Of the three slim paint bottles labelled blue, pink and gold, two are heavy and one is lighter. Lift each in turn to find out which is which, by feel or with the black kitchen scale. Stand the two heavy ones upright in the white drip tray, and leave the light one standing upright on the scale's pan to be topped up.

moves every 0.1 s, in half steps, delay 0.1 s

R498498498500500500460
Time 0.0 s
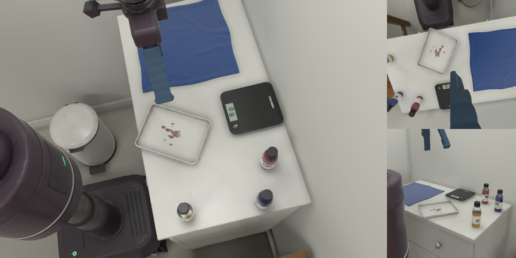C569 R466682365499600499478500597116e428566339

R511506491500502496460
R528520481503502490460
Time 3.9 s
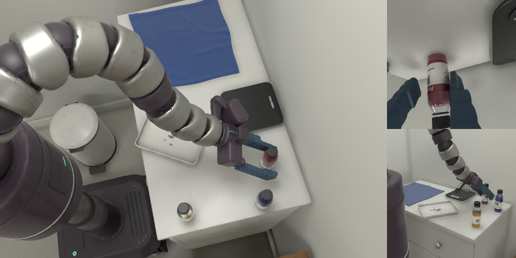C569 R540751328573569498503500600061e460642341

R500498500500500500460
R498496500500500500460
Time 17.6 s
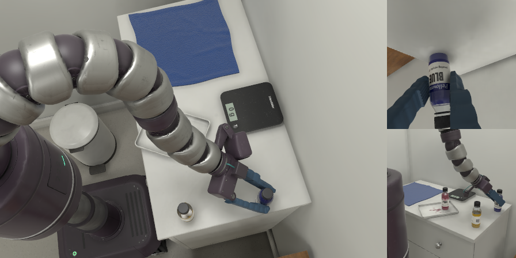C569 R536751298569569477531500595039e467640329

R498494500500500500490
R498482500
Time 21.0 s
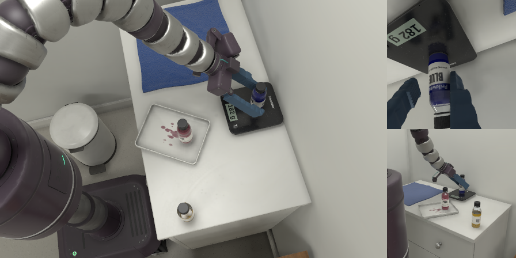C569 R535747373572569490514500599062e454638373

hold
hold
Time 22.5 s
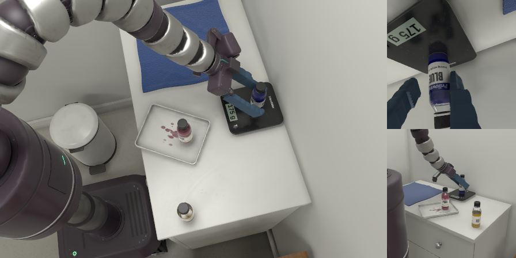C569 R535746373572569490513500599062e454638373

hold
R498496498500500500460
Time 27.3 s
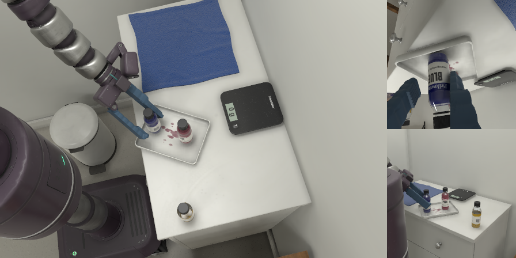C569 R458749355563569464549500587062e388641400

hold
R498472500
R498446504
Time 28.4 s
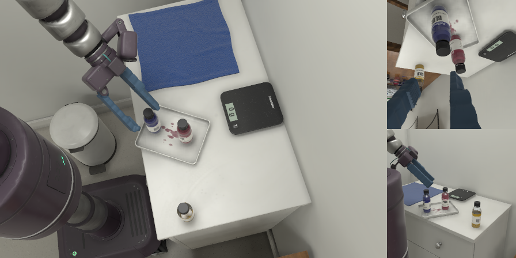C569 R461719345555571457562500579062e404605384

R534506403502524500500e565510463
R531514407502522500500
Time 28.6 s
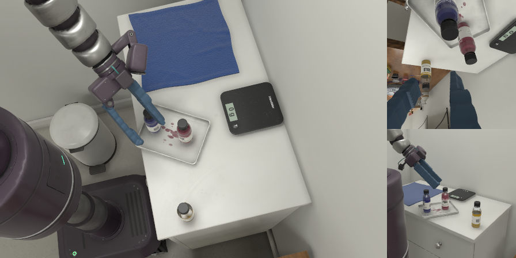C569 R466719332549572452570500571062e415605377

R531518407502522500500
R531522407502522502500
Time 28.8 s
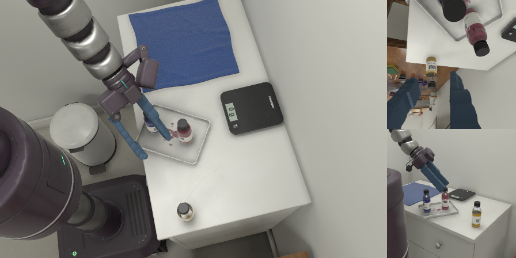C569 R468721325546573449574500567062e418606375

R531528407502520502500e572528458
R529530409502518500500e559536465
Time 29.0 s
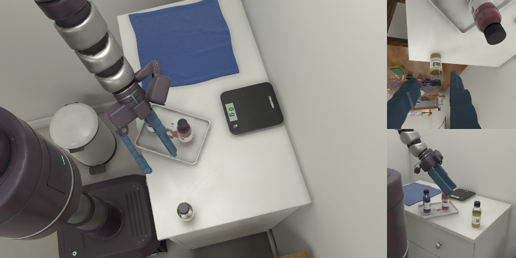C569 R472724315540574446580501560062e427608370

R523526422502514500500
R522518438502510498500
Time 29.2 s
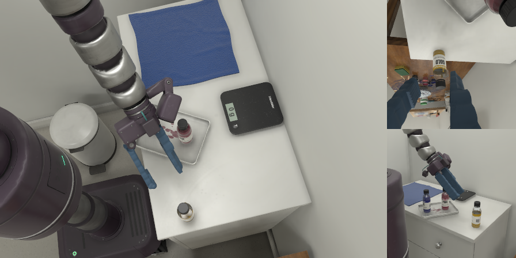C569 R475728306536574443584501555062e434612365

R512508467
Re498508504
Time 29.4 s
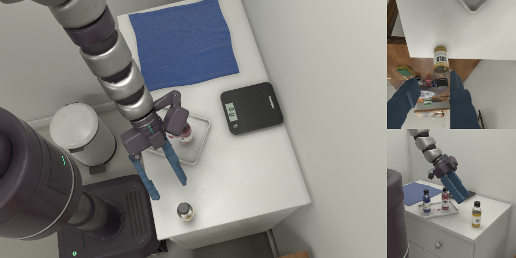C569 R477730300534574443586501552062e439614361

Re495500505
R498496502500500500500e499500506
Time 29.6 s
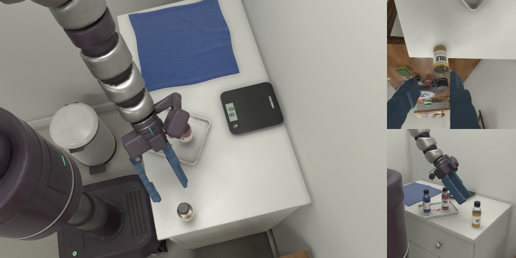C569 R477730300535574443585500552062e439615361

hold
hold
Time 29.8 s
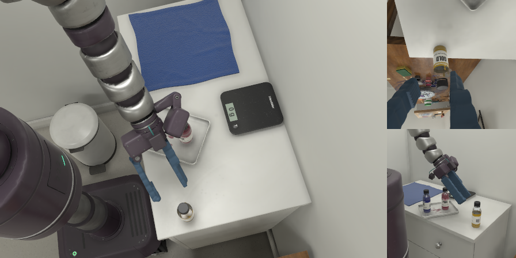C569 R477730300534574443586500552062e439615362

R506516485
R514536471
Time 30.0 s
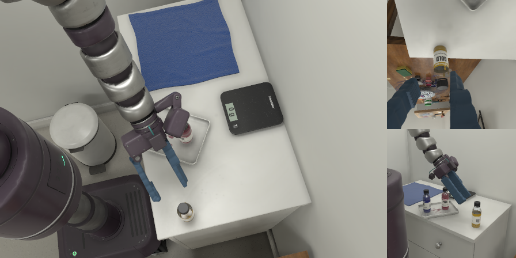C569 R477730300535574443585500552062e439615362

R519552460
R519556458
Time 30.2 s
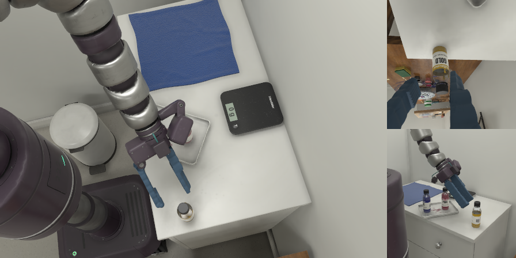C569 R480736296534574442586501552062e441621362

R517556460
R514550465
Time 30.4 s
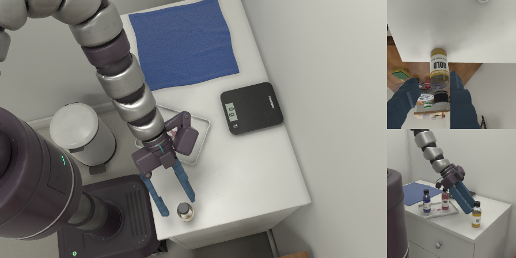C569 R482744290534574442586501551062e444633361

R511538473
R506526483e491540495
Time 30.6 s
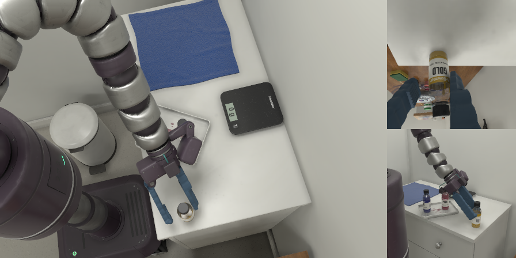C569 R484747287534574442586501551062e445636360

R503514490e488524499
Re494510499
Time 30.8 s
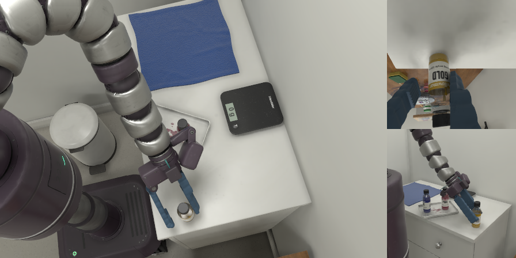C569 R484750285534574442586501552062e445641359

hold
R500496500502500500460
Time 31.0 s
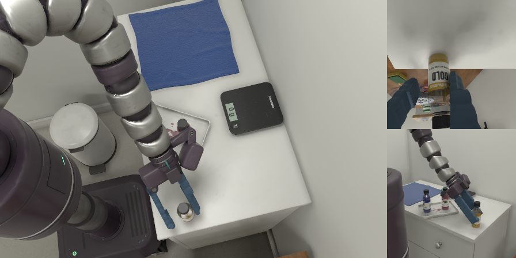C569 R484750285534574443586500552062e444641359

R500496500500500500460
R500498500500500500460
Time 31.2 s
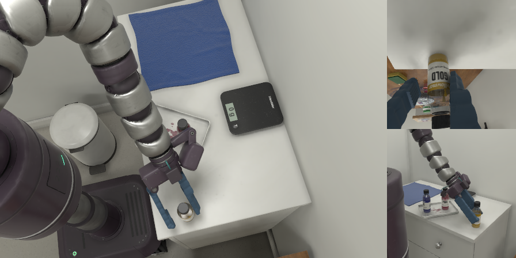C569 R484750285534575443586500552058e444641359

R498498500500500500460
R498496498500500498490
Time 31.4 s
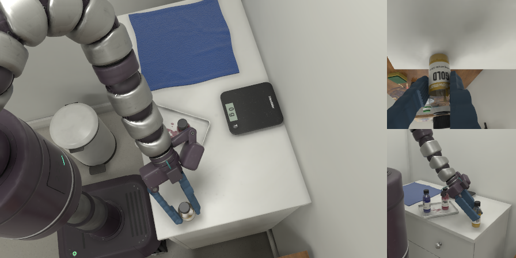C569 R484750285534575443586501552039e445640358

R498496500500500498490
R498494500500500500490e496502502
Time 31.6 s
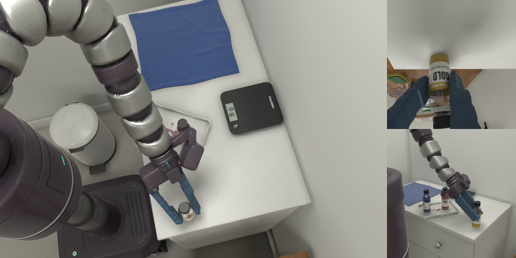C569 R484750285535574443586500552038e444641359

R498484500
R498470500
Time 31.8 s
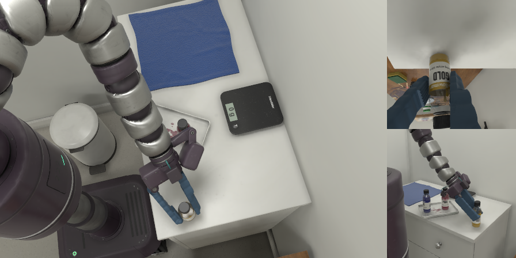C569 R485750285534574443586500552038e444641359

R496454498
R496448498
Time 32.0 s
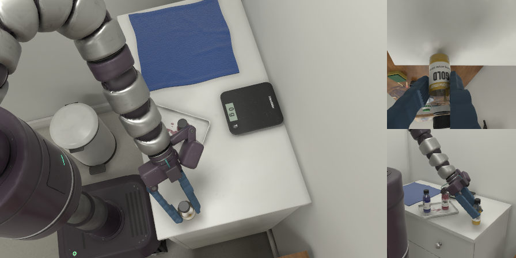C569 R485746286535575443585500552038e442639360

R496464498
R497486496
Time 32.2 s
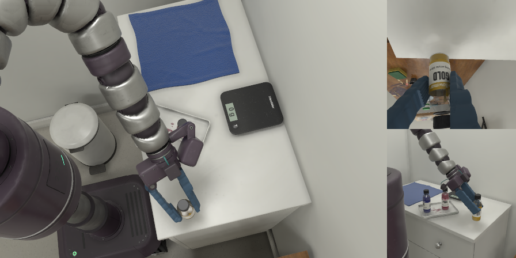C569 R485741286535575444585500552038e441634360

hold
hold
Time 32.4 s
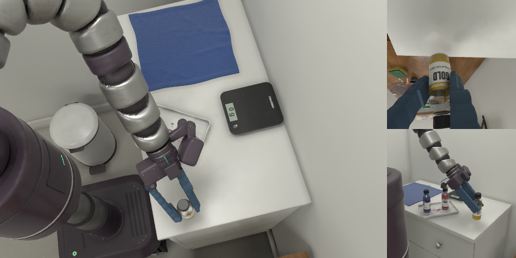C569 R485740285534574443586500552038e443631359

hold
hold
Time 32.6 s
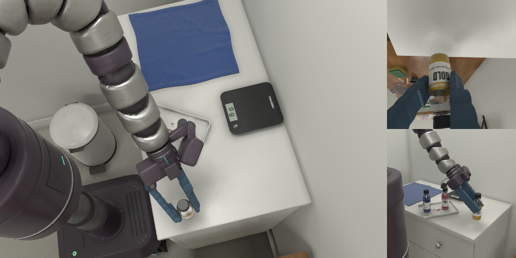C569 R485740285534574443586500552038e443631359

R511482524500492500500
R528470550500482500500
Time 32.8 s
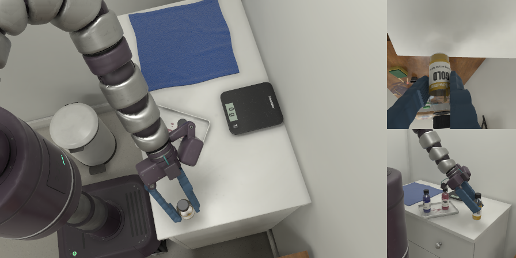C569 R485740286535574443585500552038e443631359

R538472569500476500500
R547482582500470500500
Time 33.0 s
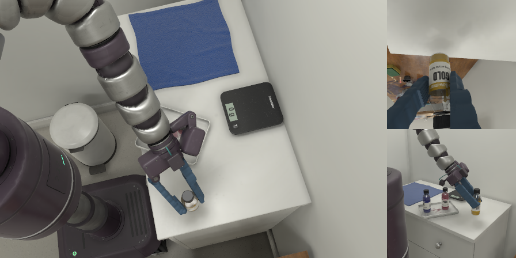C569 R489737293539575446581500559038e442628360

R551488591500468498500
R553490593502466498500
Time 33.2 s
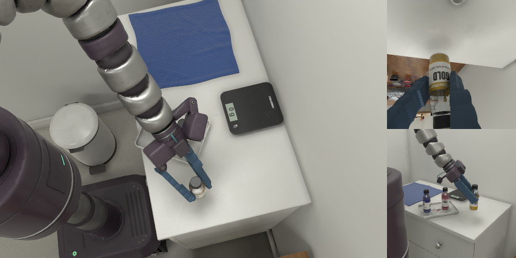C569 R494736302544575450574501568038e440625363

R553490591502464498500
R552490589502462498500
